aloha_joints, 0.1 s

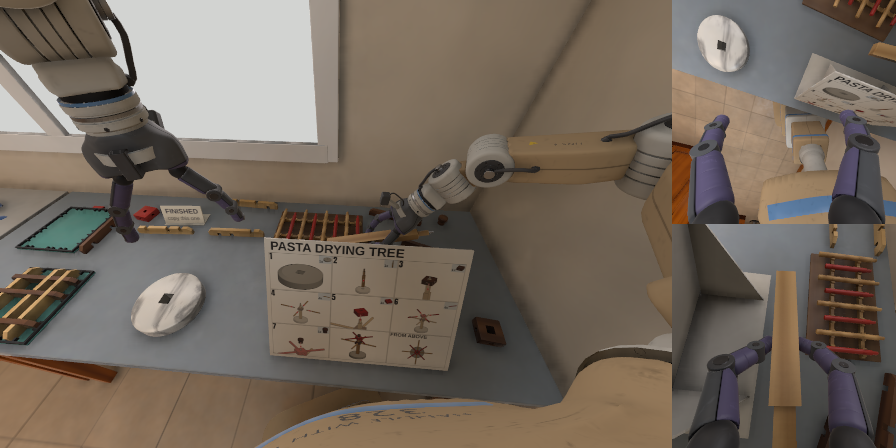R joints 101 56 -117 105 -35 14 161, 435 -221 168, 20 58 -79, 95 -31 2, 21, tips 0 -18 145, 0 19 146. L joints 135 5 -110 81 -84 45 -110, 391 122 372, 0 0 -100, 0 -100 0, 126, tips 0 75 146, 0 -74 147. Torso joints 524. Base. Camera 98 -26 615, 67 -20 -72, -29 -96 0
[2.356, 0.091, -1.920, 1.414, -1.464, 0.793, -1.915, 1.00, 0.000, 0.075, 0.146, 0.000, -0.074, 0.147, 1.763, 0.971, -2.036, 1.835, -0.609, 0.245, 2.802, 0.16, 0.000, -0.018, 0.145, 0.000, 0.019, 0.146, 0.524, 0.000, 0.000, 0.000]

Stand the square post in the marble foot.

[2.354, 0.094, -1.917, 1.419, -1.462, 0.789, -1.911, 1.00, 0.000, 0.075, 0.146, 0.000, -0.074, 0.147, 1.988, 0.832, -2.010, 1.838, -0.878, 0.330, 2.870, 0.05, 0.000, 0.013, 0.128, 0.000, -0.027, 0.116, 0.525, 0.000, 0.000, 0.000]
